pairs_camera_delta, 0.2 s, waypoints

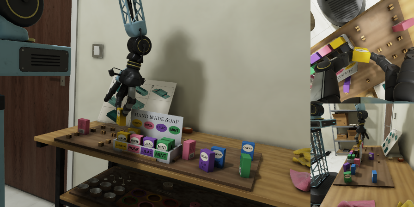R -142 22 1158, -27 96 9, -49 -22 84, 44, tips 0 -38 175, 30 122 159, 0 30 179, -30 125 157. Base. Camera 1155, 8 -99 -15

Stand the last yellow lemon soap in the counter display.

position x=+15 y=-11 z=-21 rotation rx=+0.9 ry=-17.1 rz=-2.7 grip=-15 thumb thumb_x=+0 thumb_y=+4 thumb_z=-1 index index_x=+0 index_y=+3 index_z=-3 middle middle_x=+0 middle_y=-8 middle_z=-2 ring ring_x=+0 ring_y=+1 ring_z=+0 | base forward=+0 left=+0 turn_left=+0.0
